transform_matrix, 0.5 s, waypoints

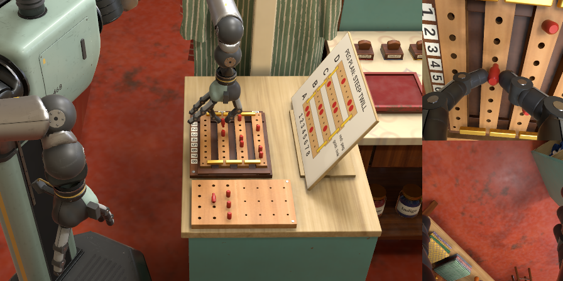R 420 -381 282, 0 0 -100, 0 100 0, 126, tips 0 -75 145, 23 74 147, 0 74 147, -23 74 147. L 406 334 61, -3 -1 -100, 89 46 -4, 9, tips 0 15 144, 23 -93 136, 0 -12 147, -23 -97 134. Base. Camera 1007 -999 1300, -32 67 -67, 90 44 1
right matrix: -1.000 -0.001 -0.004 0.420 -0.001 1.000 0.002 -0.381 0.004 0.002 -1.000 0.282; gripper: 0.126; thumb: 0.000 -0.075 0.145; index: 0.023 0.074 0.147; middle: 0.000 0.074 0.147; ring: -0.023 0.074 0.147
left matrix: -0.461 0.887 -0.033 0.406 0.887 0.461 -0.015 0.334 0.003 -0.036 -0.999 0.061; gripper: 0.009; thumb: 0.000 0.015 0.144; index: 0.023 -0.093 0.136; middle: 0.000 -0.012 0.147; ring: -0.023 -0.097 0.134
base: 0.000 0.000 0.000

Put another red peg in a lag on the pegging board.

right matrix: -1.000 -0.001 -0.004 0.421 -0.001 1.000 0.002 -0.382 0.004 0.002 -1.000 0.282
left matrix: -0.462 0.886 -0.035 0.406 0.887 0.462 -0.011 0.336 0.006 -0.036 -0.999 0.051; gripper: 0.000; thumb: 0.000 0.013 0.144; index: 0.023 -0.093 0.137; middle: 0.000 -0.008 0.145
